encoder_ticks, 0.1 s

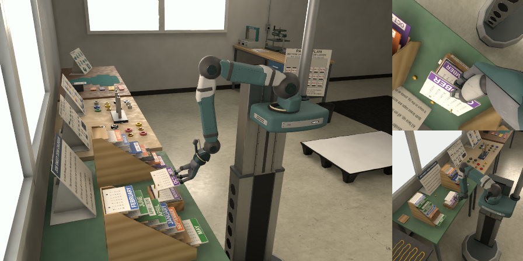R joints 103 71 119 -49 172, -61 -470 961, -14 -96 -25, -6 26 -97, 0, tips 15 40 124, 21 54 126, 4 55 125. Torso joints 918. Base. Camera 1230 -821 1750, -87 31 -38, 32 95 2
3223,2855,3398,1495,4002,0,15,40,124,21,54,126,4,55,125,918,0,0,2048

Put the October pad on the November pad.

3224,2866,3391,1492,4002,0,17,59,117,20,43,121,5,50,122,918,0,0,2048
